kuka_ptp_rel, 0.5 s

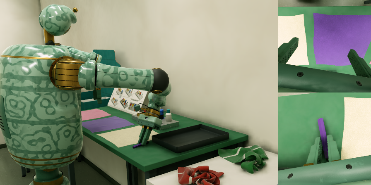R joints 89 22 -111 83 -103 104 -167, 396 -137 865, -51 -10 -86, -19 98 0, 13. L joints 119 59 -113 135 123 -95 89, 351 233 1015, 2 0 -100, 22 97 0, 110. Torso joints 337. Base. Camera -298 -1332 1336, 49 85 -17, 86 -51 -5

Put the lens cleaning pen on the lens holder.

R: PTP_REL {A1 2.92, A2 2.11, A3 1.63, A4 3.94, A5 0.48, A6 0.62, A7 3.05}
R: GRIP(3.0)
